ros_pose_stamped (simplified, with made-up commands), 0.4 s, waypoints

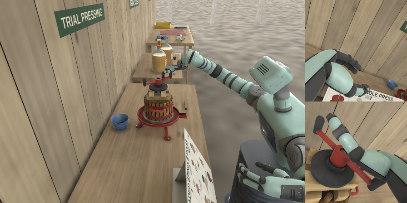R 647 -301 337, 26 11 -96, 81 -57 15, 29, tips 101 29 35, 17 71 105, 4 70 105. L 417 452 431, 33 -89 -31, -94 -35 0, 34, tips 13 -15 105, 20 -62 105, 6 -63 105. Base. Camera 614 827 816, 10 -87 -48, -99 -10 -2
right_pose: {position: {x: 0.6465, y: -0.3007, z: 0.3372}, orientation: {x: 0.874, y: 0.464, z: 0.142, w: 0.011}}
right_gripper: {position: 0.0293}
right_thumb: {thumb_x: 0.1005, thumb_y: 0.0289, thumb_z: 0.0350}
right_index: {index_x: 0.0173, index_y: 0.0712, index_z: 0.1047}
right_middle: {middle_x: 0.0036, middle_y: 0.0705, middle_z: 0.1053}
left_pose: {position: {x: 0.4167, y: 0.4518, z: 0.4309}, orientation: {x: 0.664, y: -0.464, z: 0.481, w: 0.335}}
left_gripper: {position: 0.0344}
left_thumb: {thumb_x: 0.0129, thumb_y: -0.0154, thumb_z: 0.1046}
left_index: {index_x: 0.0202, index_y: -0.0623, index_z: 0.1055}
left_middle: {middle_x: 0.0058, middle_y: -0.0626, middle_z: 0.1053}
base: {forward: 0.0000, left: 0.0000, turn_left: 0.000}

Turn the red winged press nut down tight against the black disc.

right_pose: {position: {x: 0.6398, y: -0.2953, z: 0.3378}, orientation: {x: 0.874, y: 0.465, z: 0.142, w: 0.012}}
right_gripper: {position: 0.0164}
right_thumb: {thumb_x: 0.1005, thumb_y: 0.0287, thumb_z: 0.0353}
right_index: {index_x: 0.0195, index_y: 0.0622, index_z: 0.1059}
right_middle: {middle_x: 0.0039, middle_y: 0.0704, middle_z: 0.1051}
left_pose: {position: {x: 0.4159, y: 0.4514, z: 0.4312}, orientation: {x: 0.664, y: -0.464, z: 0.481, w: 0.335}}
left_thumb: {thumb_x: 0.0130, thumb_y: -0.0155, thumb_z: 0.1046}
left_index: {index_x: 0.0204, index_y: -0.0626, index_z: 0.1056}
left_middle: {middle_x: 0.0058, middle_y: -0.0625, middle_z: 0.1054}
